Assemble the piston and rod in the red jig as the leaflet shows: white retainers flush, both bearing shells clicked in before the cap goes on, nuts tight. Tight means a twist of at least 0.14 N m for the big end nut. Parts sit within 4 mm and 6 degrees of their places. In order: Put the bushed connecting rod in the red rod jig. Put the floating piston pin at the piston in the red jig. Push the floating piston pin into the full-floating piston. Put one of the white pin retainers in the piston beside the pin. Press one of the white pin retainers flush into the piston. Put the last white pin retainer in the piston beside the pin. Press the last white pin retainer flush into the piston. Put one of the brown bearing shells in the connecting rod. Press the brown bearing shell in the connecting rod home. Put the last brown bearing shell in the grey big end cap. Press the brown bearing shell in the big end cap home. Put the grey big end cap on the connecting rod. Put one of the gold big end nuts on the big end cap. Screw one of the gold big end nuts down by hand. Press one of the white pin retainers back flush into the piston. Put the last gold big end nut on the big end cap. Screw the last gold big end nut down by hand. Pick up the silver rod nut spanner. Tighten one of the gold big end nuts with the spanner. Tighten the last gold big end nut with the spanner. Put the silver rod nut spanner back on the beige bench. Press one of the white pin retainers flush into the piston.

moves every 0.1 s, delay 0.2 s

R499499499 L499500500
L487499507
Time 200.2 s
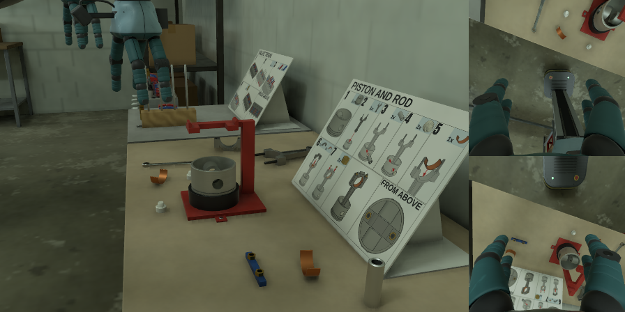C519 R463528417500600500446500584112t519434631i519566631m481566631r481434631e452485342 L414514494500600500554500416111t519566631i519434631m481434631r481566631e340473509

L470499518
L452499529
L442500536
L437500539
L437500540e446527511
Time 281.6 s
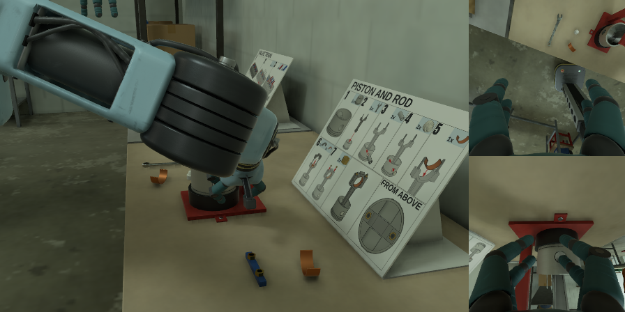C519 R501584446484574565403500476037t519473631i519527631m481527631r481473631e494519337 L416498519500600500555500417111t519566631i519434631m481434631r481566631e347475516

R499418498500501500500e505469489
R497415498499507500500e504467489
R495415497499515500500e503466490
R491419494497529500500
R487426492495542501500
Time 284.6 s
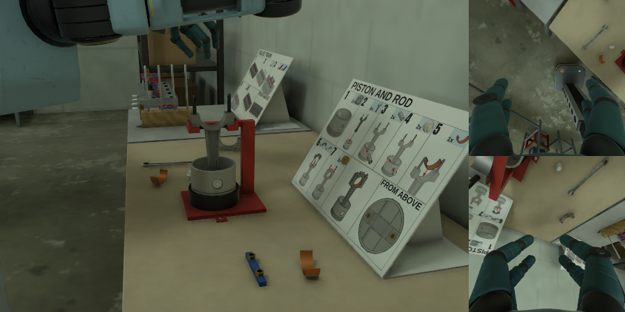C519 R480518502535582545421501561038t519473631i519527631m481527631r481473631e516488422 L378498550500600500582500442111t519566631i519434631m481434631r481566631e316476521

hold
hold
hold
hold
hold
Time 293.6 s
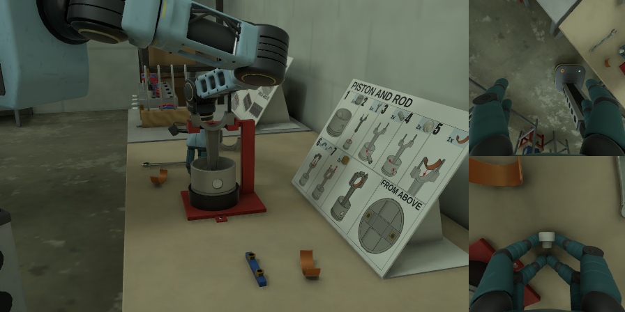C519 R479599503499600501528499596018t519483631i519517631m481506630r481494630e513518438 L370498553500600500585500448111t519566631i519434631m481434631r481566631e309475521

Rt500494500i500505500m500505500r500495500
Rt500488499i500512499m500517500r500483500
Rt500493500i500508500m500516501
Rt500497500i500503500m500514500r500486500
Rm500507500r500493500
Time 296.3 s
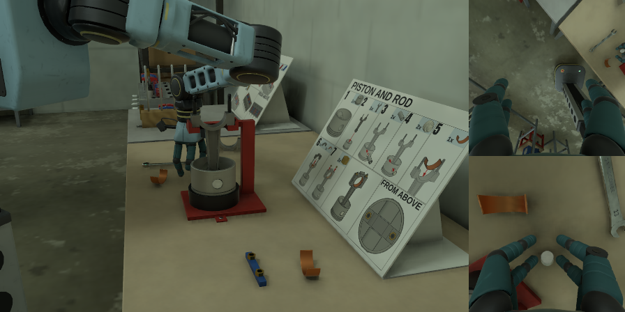C519 R471597505500600499528501596029t519477631i519522631m481522631r481478631e510517444 L370498553500600500585500448111t519566631i519434631m481434631r481566631e309475521

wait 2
R500500499m500498501r500502501
Rm500495499r500505499
hold
Rm500495499r500505499
Rm500496499r500504499
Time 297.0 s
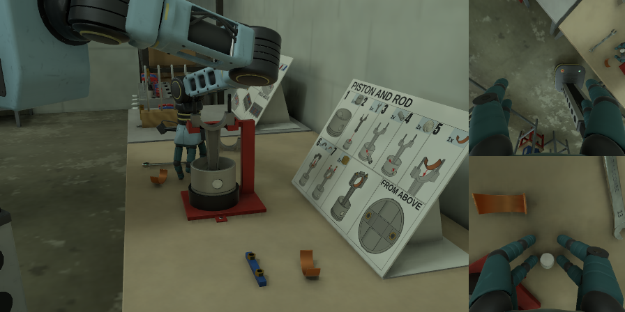C519 R471598505500600499528500596031t519476632i519523631m481521631r481479631e510518444 L370498553500600500585500448111t519566631i519434631m481434631r481566631e309475521

Rm500496499r500504499
Rm500496499r500504499
Rm500495499r500504499
Rr500504499
Rm500496499
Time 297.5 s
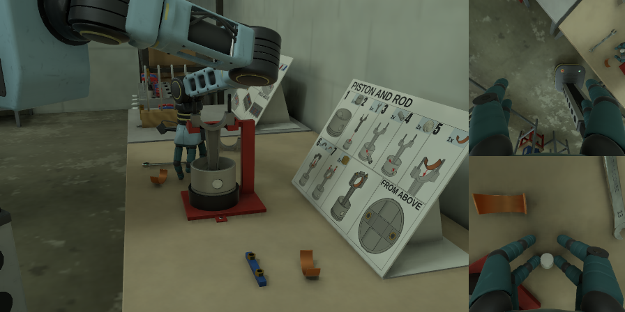C519 R471598505500600499528500596031t519476632i519523631m481518630r481482630e510518444 L370498553500600500585500448111t519566631i519434631m481434631r481566631e309475521

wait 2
R500495499
R500489498500501499500
R501480497499506497500
R503474495498513494500
R506474492495524490500
R509479489493533486500
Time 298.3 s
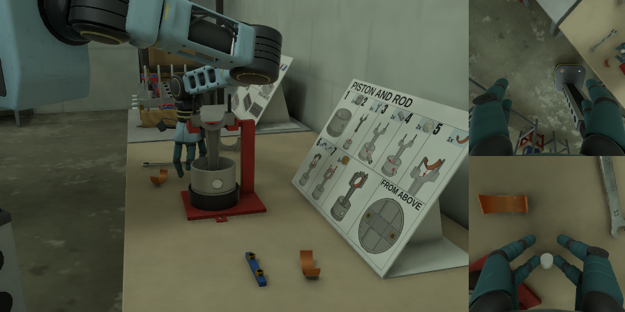C519 R471596505501600499529500596031t519476632i519523631m481518630r481482630e511517444 L370498553500600500585500448111t519566631i519434631m481434631r481566631e309476521

R511484487489539483500e491494518
R512487486487542483500e489494520
R514488485484543484500
R515489484483544485500
R516492481481543487500
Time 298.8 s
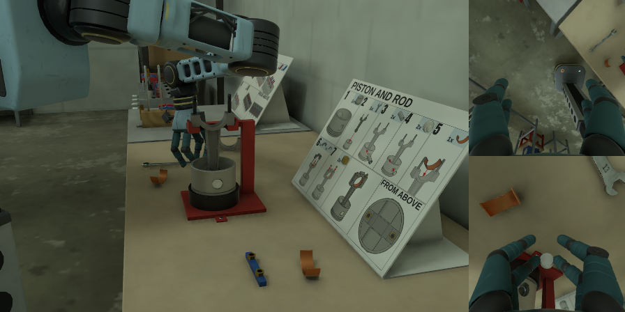C519 R475588501515598486564501576031t519476632i519523631m481518630r481482630e509514448 L370498553500600500585500448111t519566631i519434631m481434631r481566631e309476521

R517496477481541490500
R514502477485531493500
R510506480491519496500
R505506486496509498500
hold
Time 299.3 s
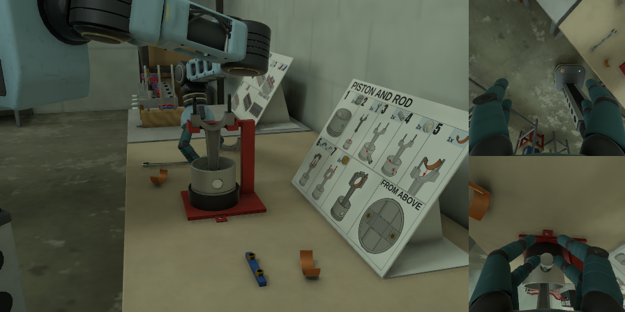C519 R482586492513588454596500528031t519476632i519523631m481518630r481482630e506516451 L370498553500600500585500448111t519566631i519434631m481434631r481566631e309475521

R501502496
hold
hold
hold
hold
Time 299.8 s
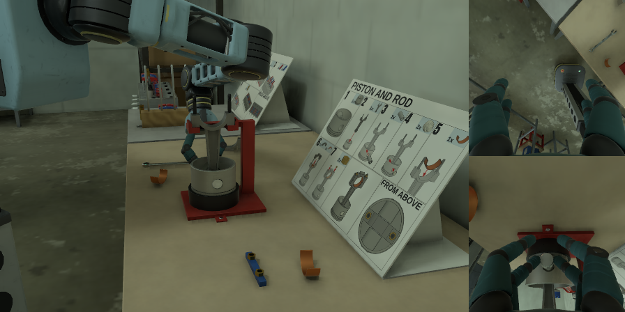C519 R482587490512586451597500523031t519476632i519523631m481518630r481482630e506517450 L370498553500600500585500448111t519566631i519434631m481434631r481566631e309475521

R501499497500500500500
R501499496
R502500495
R503500494499500500500
R503500493
R503500492
R503499491
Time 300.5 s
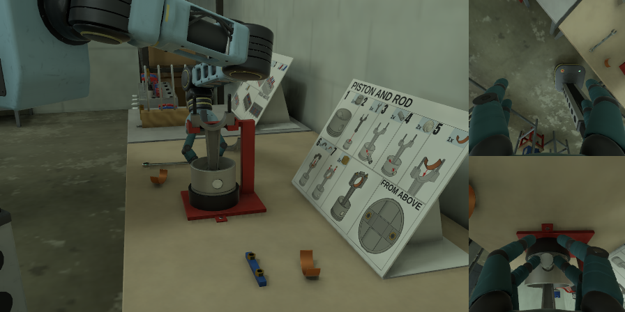C519 R483587489512586451597500523031t519476632i519523631m481518630r481482630e507517449 L370498553500600500585500448111t519566631i519434631m481434631r481566631e309475521

R502499491
R502499491
R502500491
R502500491
R502500492
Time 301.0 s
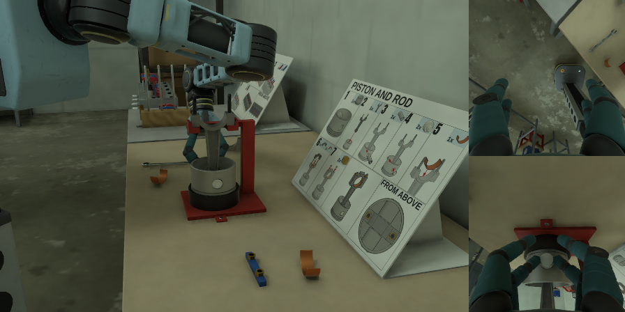C519 R484587486512586450597500523031t519476632i519523631m481518630r481482630e508517447 L370498553500600500585500448111t519566631i519434631m481434631r481566631e309475521

R501500493
R501500494
hold
hold
hold
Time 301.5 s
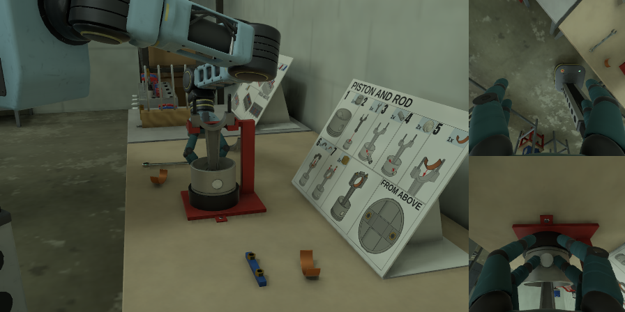C519 R484587484512586450597500523031t519476632i519523631m481518630r481482630e510517445 L370498553500600500585500448111t519566631i519434631m481434631r481566631e309475521

Rr500503499
R501500496
Rm500497499
R500499498
hold
Rr500502499
Rr500502500
hold
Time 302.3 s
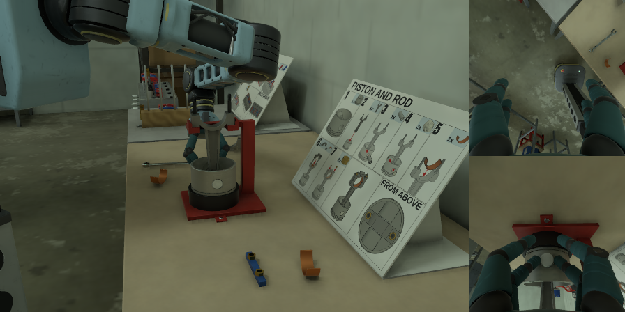C519 R484587484512586450597500523031t519476632i519523631m481518630r481482630e510517445 L370498553500600500585500448111t519566631i519434631m481434631r481566631e309475521

Rm500499500r500501500
hold
Rt500498500i500502500m500502500r500498500
Rt500497500i500503500m500503500r500497500
R501500498i500502500m500503500r500497500
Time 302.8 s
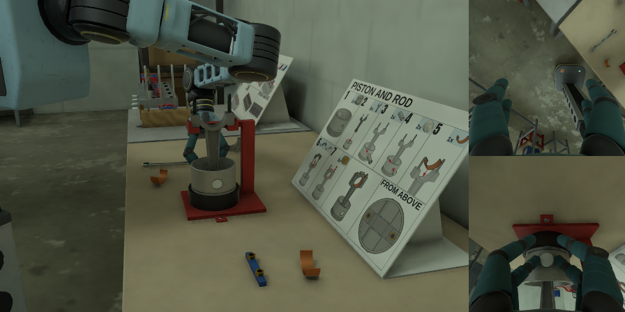C519 R484587484512586450597500523031t519476632i519523631m481519630r481482630e510517445 L370498553500600500585500448111t519566631i519434631m481434631r481566631e309476521

hold
Rr500498500
Rm500501500
Rm500501500
Rm500501500
R500500499
R499500501
R499500504
R498500508m500501500r500498500
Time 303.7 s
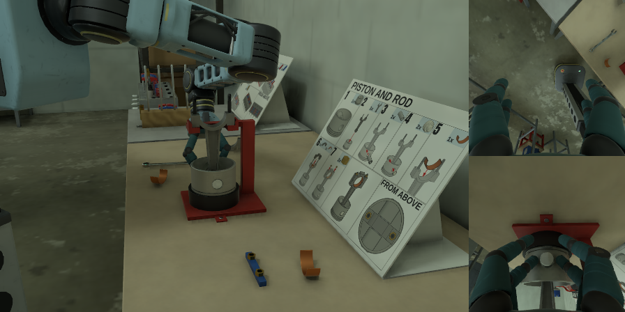C519 R485587484512586450597500523036t519473632i519525631m481522630r481478630e510517445 L370498553500600500585500448111t519566631i519434631m481434631r481566631e309475521

R496500510499500500500m500502500r500497500
R492500508496500499500t500501500m500503501r500497501
R488501505492500498500e483500524
R485502501489499497500r500498501e480497527
R484502499487499497500i500501500e478495529
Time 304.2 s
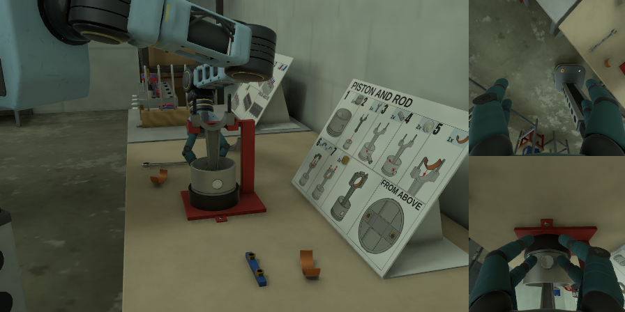C519 R483587487512585449597500523036t519473632i519525631m481524630r481476630e508517448 L370498553500600500585500448111t519566631i519434631m481434631r481566631e309475521

R486502497488499497500m500501500e480496524
R489501497491500497500e483497520
hold
R497500498
hold
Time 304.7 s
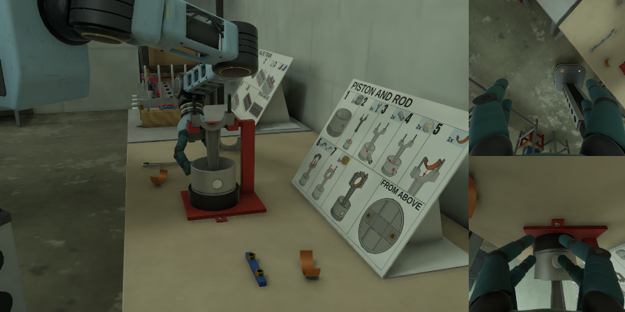C519 R478588487515576437597500524036t519474632i519526631m481526631r481474631e500516458 L370498553500600500585500448111t519566631i519434631m481434631r481566631e309475521

hold
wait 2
R501500497
R501500496e501496501
R502500494e502493501
R502500493e502491502
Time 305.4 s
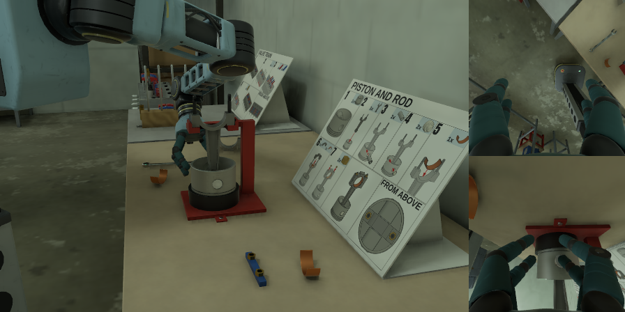C519 R477588486516575435597500523036t519474632i519526631m481526631r481474631e499516459 L370498553500600500585500448111t519566631i519434631m481434631r481566631e309475521

R502499492e504494498
R502499491
R501499492
R501500494
hold
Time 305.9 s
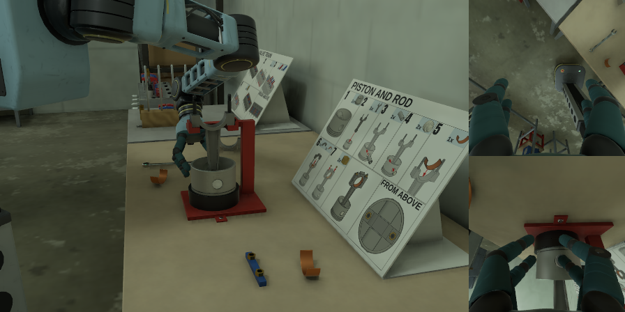C519 R478588484516575435597500524036t519474632i519526631m481526631r481474631e501513458 L370498553500600500585500448111t519566631i519434631m481434631r481566631e309475521

R501500497
hold
hold
hold
R499498502t500499499i500501500m500501500r500498500
R498496507
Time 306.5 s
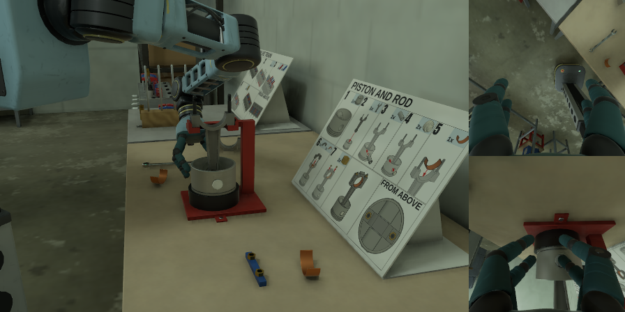C519 R478588483516575435597500524036t519474632i519526631m481526631r481474631e501513458 L370498553500600500585500448111t519566631i519434631m481434631r481566631e309475521

R496491514t500499500r500499500e490493512
R495483519e487486517
R496465517e493471514
R498447512e498455511
R499432505500500500500e504444505
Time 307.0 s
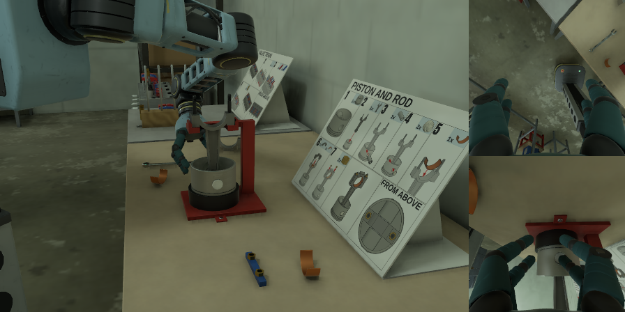C519 R477586487516574435597500523038t519473631i519527631m481527631r481473631e499512460 L370498553500600500585500448111t519566631i519434631m481434631r481566631e309475521

R500425500e503438500
R503422497500500501500e503434493
R507422494501500501500e504436486
R515423489504498502500e511442474
R523427484508497502500e515442461
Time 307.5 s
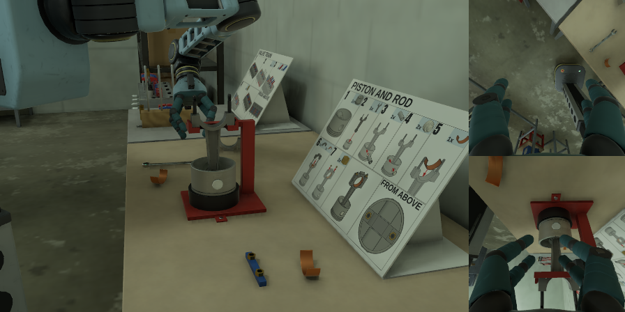C519 R477559490516575436597499524038t519473631i519527631m481527631r481473631e500486461 L370498553500600500585500448111t519566631i519434631m481434631r481566631e309475521

R534433477512496503500e522449447
R543440471515494504500e527460434
R550445467517493506500e530474423
R552451466518493506500
R547459469516494506500
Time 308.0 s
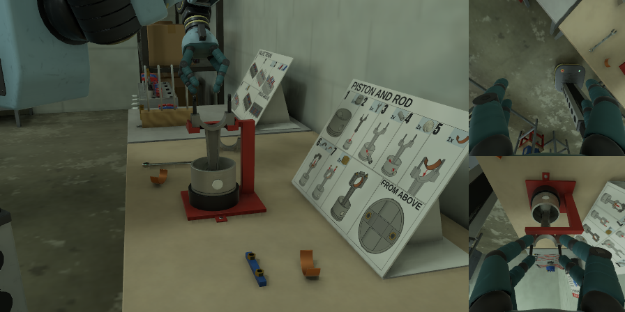C519 R486535485516583446596499528038t519473631i519527631m481527631r481473631e507470446 L370498553500600500585500448111t519566631i519434631m481434631r481566631e309475521

R538468475513495504500
R524480483508496503500
R513489491
hold
hold
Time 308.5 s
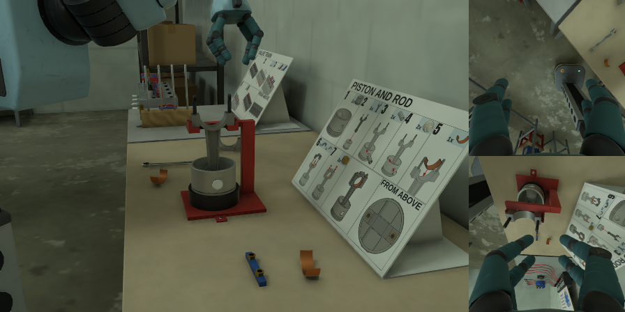C519 R502520475513593466594500535038t519473631i519527631m481527631r481473631e516467420 L370498552500600500585500448111t519566631i519434631m481434631r481566631e309475521

hold
hold
hold
B500500492
B500500478
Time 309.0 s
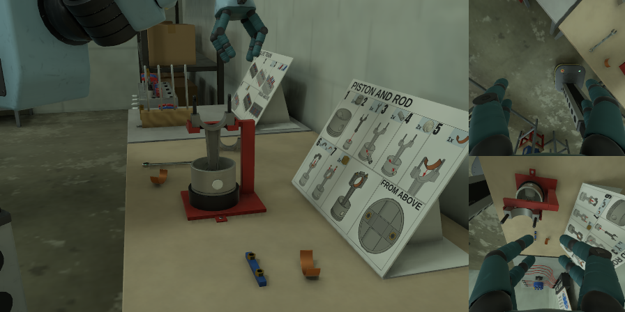C519 R504519474513593467593500536038t519473631i519527631m481527631r481473631e516468418 L370498553500600500585500448111t519566631i519434631m481434631r481566631e309475521

B501501461
B501501447
B501501436
B500500430
B500500427
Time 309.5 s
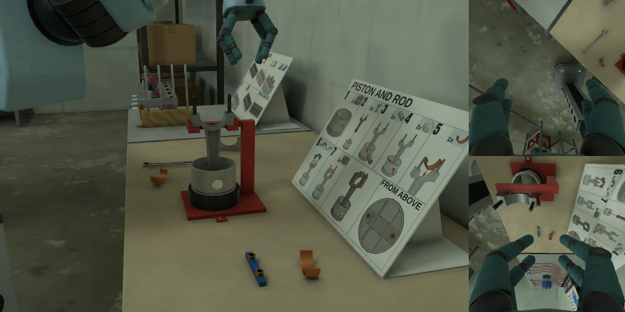C519 R509519458508593465598500522038t519473631i519527631m481527631r481473631e513468401 L389498556500600500577500436111t519566631i519434631m481434631r481566631e323475533

B501500429
B501501435
B501501444
B500501457
B500500473
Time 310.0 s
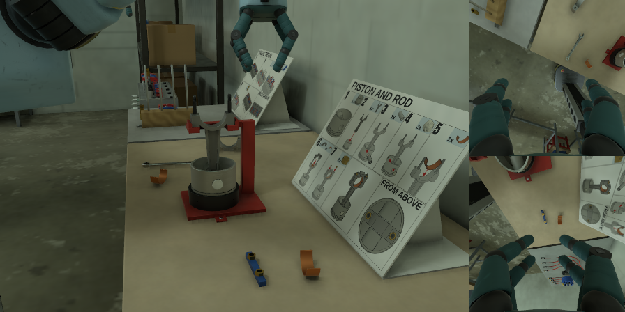C519 R514519432500593464600500500038t519473631i519527631m481527631r481473631e506468378 L418498553500600500560500420111t519566631i519434631m481434631r481566631e346475546

B500500489
hold
hold
hold
hold
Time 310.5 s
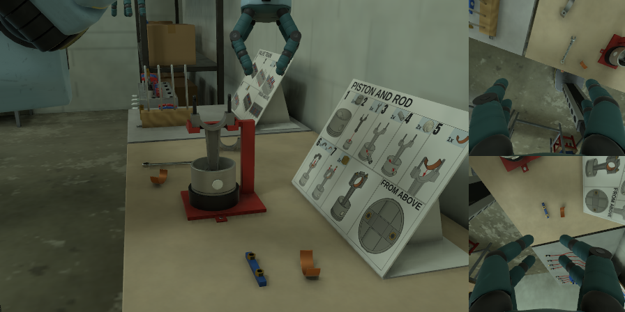C519 R513519424497593464600500493038t519473631i519527631m481527631r481473631e501468368 L426498552500600500555500416111t519566631i519434631m481434631r481566631e357475549

hold
R500501498
R502510495502499500500
R505522490504499500500
R510539483507498500500
R515553476509497499500
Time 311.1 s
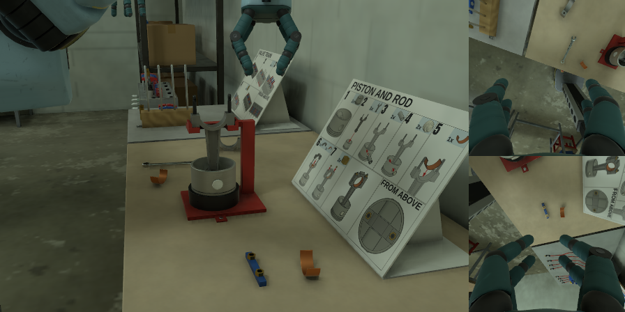C519 R514520424497593465600500493038t519473631i519527631m481527631r481473631e501468368 L426498552500600500555500416111t519566631i519434631m481434631r481566631e357475549

R517563472511496499500
R518567470512496499500e491536463
R518569470512496499500e488536464
R518569471512495499500e486538466
R518569471512495499500e484538468
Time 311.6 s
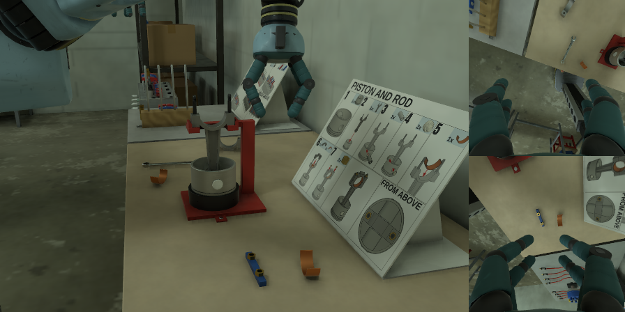C519 R519539416499597475600501497038t519473631i519527631m481527631r481473631e500479356 L426498552500600500555500416111t519566631i519434631m481434631r481566631e357475549

R518569470512495499500e483536471
R519569469512496499500e483528477
R518568470511496499500e487522482
R515563475510497499500e491516491
R511556481507497499500e497513496 Le501499500
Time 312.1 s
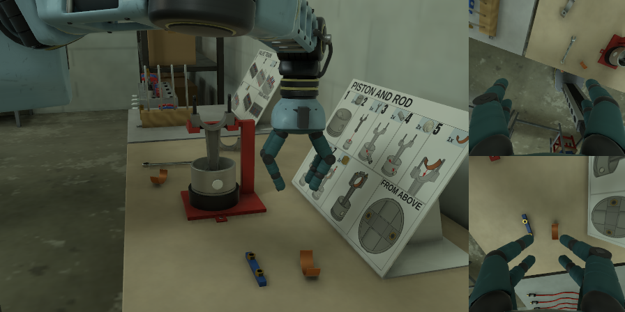C519 R528569405499600492600501504038t519473631i519527631m481527631r481473631e493494343 L426498552500600500555500416111t519566631i519434631m481434631r481566631e357476549

R507543488505498499500
R503530493
R501517497
R500508499
hold
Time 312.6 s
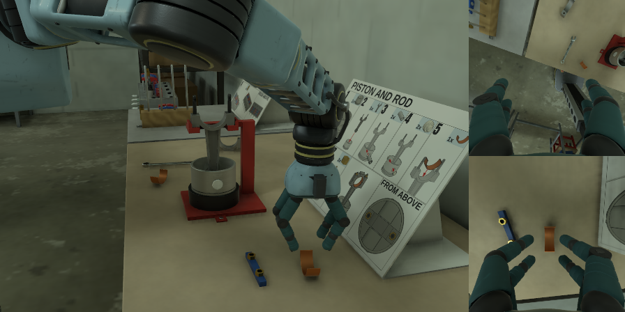C519 R531587399499600499600501507038t519473631i519527631m481527631r481473631e493498343 L426498552500600500555500416111t519566631i519434631m481434631r481566631e357475549

hold
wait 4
R499500501
hold
hold
R499499500
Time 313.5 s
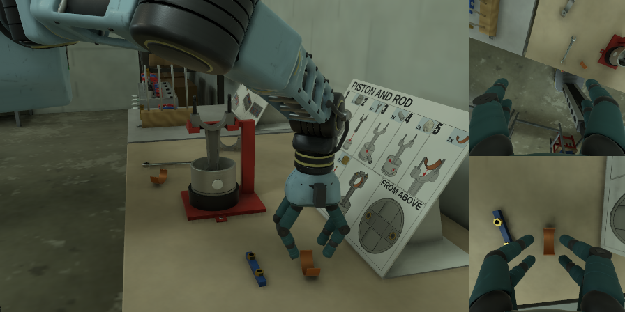C519 R532589399500600500600500507038t519473631i519527631m481527631r481473631e493498343 L426498552500600500555500416111t519566631i519434631m481434631r481566631e357475549

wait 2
R500504499t500504499i500495499m500495499r500506499
R501510499500501500500t500516495i500477493m500477493r500524492
R502517499t500506498i500492498m500491498r500509498
R502521499t500518494i500475490m500475490r500525490
R501521500t500493502i500510503m500510503r500489503
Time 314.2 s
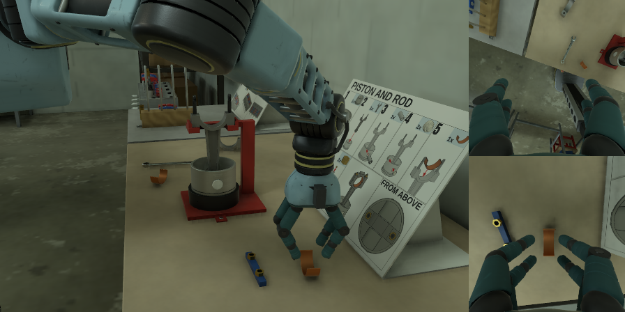C519 R532590399500600500600500507028t519478630i519522630m481522630r481479630e494498344 L426498552500600500555500416111t519566631i519434631m481434631r481566631e357475549

R500519500t500492503i500511504r500488504
R499514499
R499510499
R499506499
hold
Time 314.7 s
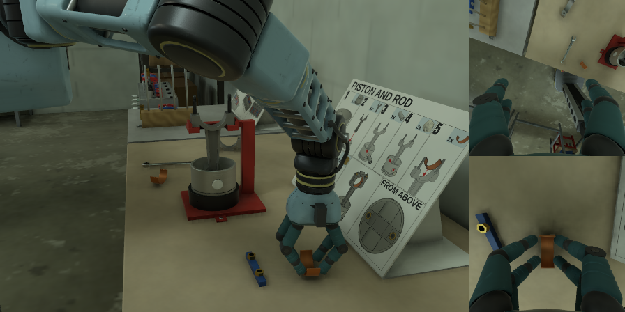C519 R533598399500600500600500506026t519478631i519520630m481520630r481480630e496500347 L426498552500600500555500416111t519566631i519434631m481434631r481566631e357475549

hold
hold
hold
Rt500505500i500495500m500496500r500505500
hold
Rt500505500i500495500r500505500
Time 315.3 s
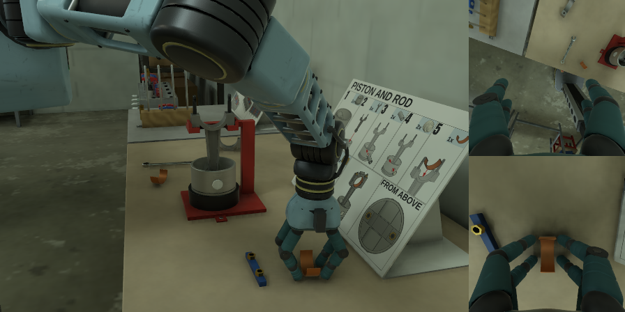C519 R533599399500600500600500506031t519476631i519523631m481523631r481477631e497500348 L426498552500600500555500416111t519566631i519434631m481434631r481566631e357475549

Rt500505500i500495500m500496500r500505500
Rt500505500i500495500m500496501r500505500
Rt500503500i500498500r500505500
Rt500502499i500496499m500498499r500503499
Rt500503499i500494498m500495498r500505498
hold
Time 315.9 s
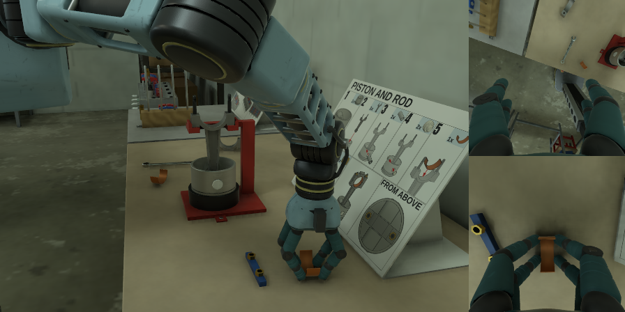C519 R533599399500600500600500506019t519483632i519518632m481519632r481483632e497500348 L426498552500600500555500416111t519566631i519434631m481434631r481566631e357475549

Rt500503499
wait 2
R500494500
R499487500
R498475502500499499500
R495464505500496499500
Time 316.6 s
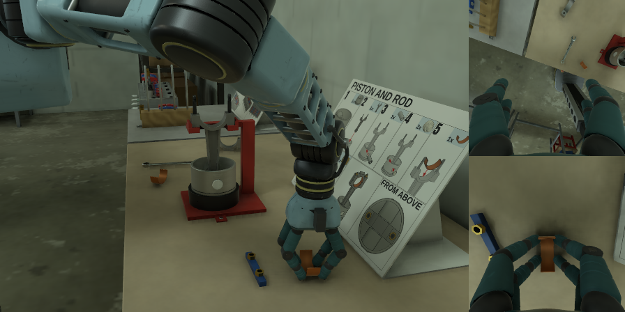C519 R533598399500600500600500506018t519483631i519517631m481518631r481484631e496500347 L426498552500600500555500416111t519566631i519434631m481434631r481566631e357475549

R491452512500491500500
R487443519500486500500
R483438525500481500500
R481436529500478500500
R480435530500477501500
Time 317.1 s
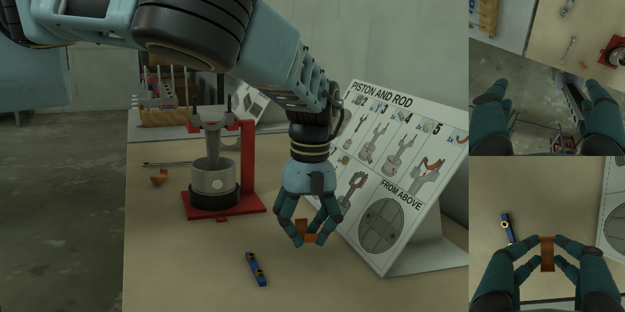C519 R529581404501600501598499518018t519483631i519517631m481518631r481484631e493498343 L426498552500600500555500416111t519566631i519434631m481434631r481566631e357475549

R479434531499477501500
R478434531499477501500
R478434531499476501500
R478435531500476501500
R478435531500476501500
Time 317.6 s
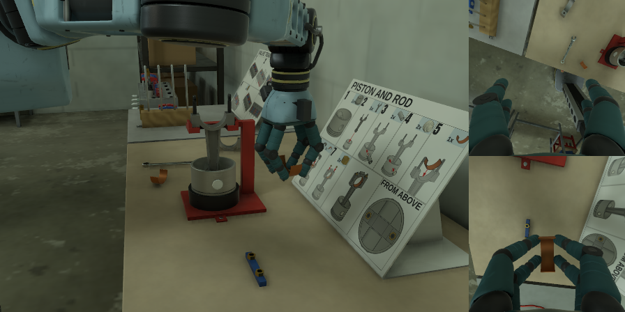C519 R523558415501600500590499544018t519483631i519517631m481518631r481484631e493494344 L426498552500600500555500416111t519566631i519434631m481434631r481566631e357475549

R476436533500474500500e515476525
R475439536500472500500e516472531
R471447542500468500500
R467457549500463501500
R463471555500459501500
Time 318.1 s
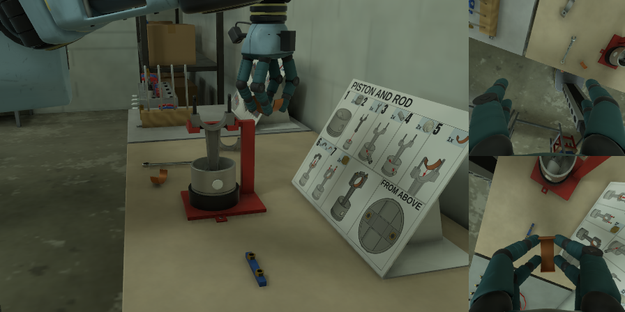C519 R513532429501600501567499574018t519483631i519517631m481518631r481484631e500485354 L426498552500600500555500416111t519566631i519434631m481434631r481566631e357475549

R460484559500456501500
R458498561500454501500e515483562
R458508561500454501500
R459515558500455501500
R463519553501459501500
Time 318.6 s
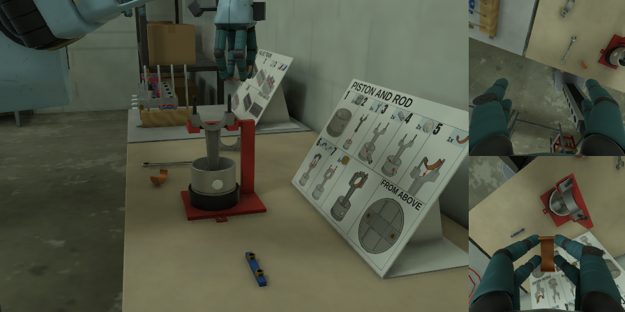C519 R500525449500600500523500597018t519483631i519517631m481518631r481484631e505478370 L426498552500600500555500416111t519566631i519434631m481434631r481566631e357475549

R472520539501469501500
R481519524502481500500
R490514511502490500500
hold
hold
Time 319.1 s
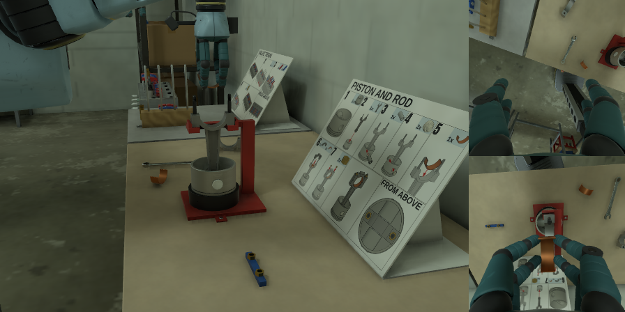C519 R489532466500600499479501598018t519483631i519517631m481518631r481484631e507478391 L426498552500600500555500416111t519566631i519434631m481434631r481566631e357475549

hold
hold
hold
hold
hold
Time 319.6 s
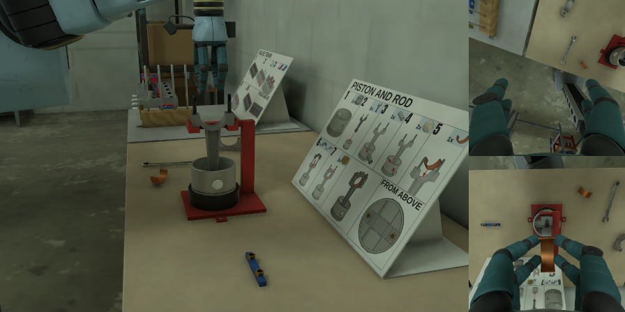C519 R488534466500600500477500597018t519483631i519517631m481518631r481484631e508479392 L426498552500600500555500416111t519566631i519434631m481434631r481566631e357475549

R500499498
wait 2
R501501498500501500500
R501504498500502500500
R502509498499502500500
R502515499499502500500
R501521499
R500525499500501500500
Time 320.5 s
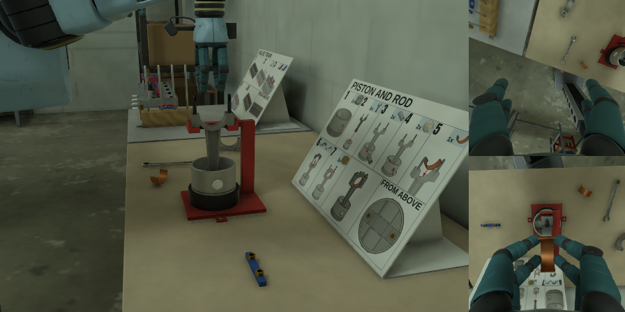C519 R489535466500600500478500598018t519483631i519517631m481518631r481484631e508480392 L426498552500600500555500416111t519566631i519434631m481434631r481566631e357475549

R500528498e502509502
R500528498
R500526498
R499522498
R499517499
